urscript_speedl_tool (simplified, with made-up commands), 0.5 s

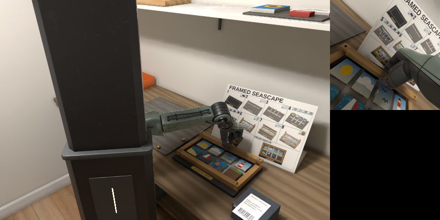R 274 717 983, 2 100 0, 69 -2 73, 7, tips 21 39 149, 21 75 150, 8 54 75, -13 52 67. Base. Camera 782, -1 47 88, 100 3 0

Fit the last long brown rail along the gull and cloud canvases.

speedl(in_tool([-0.002, 0.002, 0.011, 0.00, -0.02, 0.00]), a=5)
rq_move(255)
set_thumb([0.000, 0.000, 0.000])
set_index([0.000, 0.000, 0.000])
set_middle([0.000, 0.000, 0.000])
set_ring([0.000, 0.000, 0.000])
set_base([0.000, 0.000, 0.000])
